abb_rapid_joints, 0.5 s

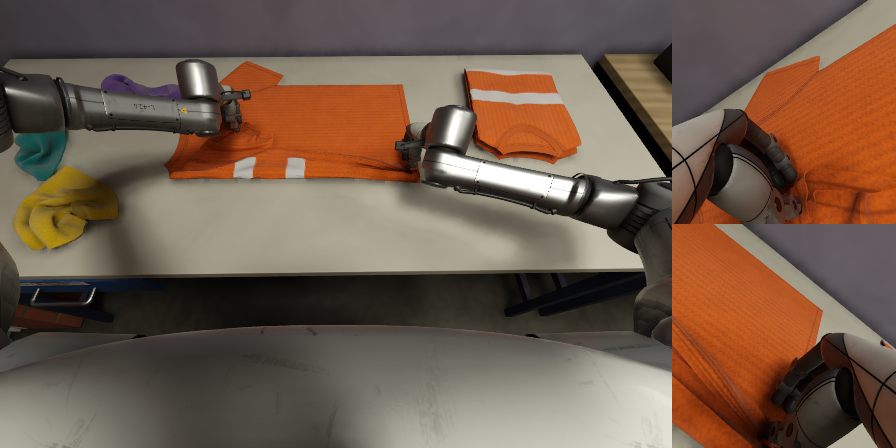R joints 40 51 -64 115 23 -72 75, 619 -195 845, -1 0 -100, 100 1 -1, 17, tips 16 33 134, 25 66 135, 6 66 135, -12 67 131. L joints 70 54 -99 89 39 -47 92, 755 287 846, -1 0 -100, -98 -19 1, 15, tips 16 -35 135, 25 -66 135, 7 -66 135, -11 -67 131. Torso joints 750. Base. Head 0 62. Camera 121 0 1430, 46 0 -89, 0 -100 0
T_ROB_R: MoveAbsJ [40.5,50.6,-63.9,114.7,22.6,-72.4,74.6], vmax, fine, tool0;
T_ROB_R: g_MoveTo 16.6;
T_ROB_R: Set_thumb [15.7,33.2,134.4];
T_ROB_R: Set_index [24.6,66.2,135.2];
T_ROB_R: Set_middle [6.2,65.9,135.2];
T_ROB_R: Set_ring [-11.5,66.5,131.2];
T_ROB_L: MoveAbsJ [70.2,54.0,-98.8,88.7,38.6,-46.9,92.1], vmax, fine, tool0;
T_ROB_L: g_MoveTo 15.4;
T_ROB_L: Set_thumb [15.9,-34.7,134.5];
T_ROB_L: Set_index [24.7,-66.5,135.0];
T_ROB_L: Set_middle [6.5,-66.3,135.2];
T_ROB_L: Set_ring [-11.1,-66.9,131.2];
Set_torso [750.5];
Set_base [0.0,0.0,0.0];
Set_head [-0.1,62.0];

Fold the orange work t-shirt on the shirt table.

T_ROB_R: MoveAbsJ [38.4,50.2,-64.0,114.4,15.5,-70.6,76.3], vmax, fine, tool0;
T_ROB_R: g_MoveTo 34.1;
T_ROB_R: Set_thumb [14.3,24.0,133.4];
T_ROB_R: Set_index [24.6,73.2,135.3];
T_ROB_R: Set_middle [6.2,72.8,135.3];
T_ROB_R: Set_ring [-11.5,73.4,131.2];
T_ROB_L: MoveAbsJ [67.8,54.2,-97.5,88.5,30.3,-45.8,95.1], vmax, fine, tool0;
T_ROB_L: g_MoveTo 29.0;
T_ROB_L: Set_thumb [14.7,-28.5,134.0];
T_ROB_L: Set_index [24.7,-72.6,135.0];
T_ROB_L: Set_middle [6.6,-72.8,135.2];
T_ROB_L: Set_ring [-11.1,-74.5,131.2];
Set_base [-0.1,0.0,0.0];
